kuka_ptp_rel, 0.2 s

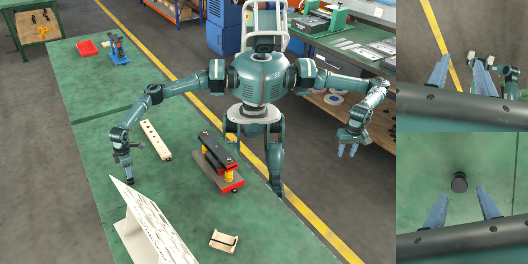R joints 80 70 -85 53 -90 84 -137, 456 -615 80, 0 0 -100, 86 51 0, 48. L joints 83 74 -78 113 90 -95 -139, 400 350 150, 0 0 -100, 3 -100 0, 40. Torso joints 383. Base. Camera 1452 -200 1067, -79 -7 -61, -6 100 -4

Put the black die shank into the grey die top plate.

R: PTP_REL {A1 -2.48, A2 0.27, A3 -0.10, A4 0.28, A5 1.08, A6 -2.65, A7 -0.14}
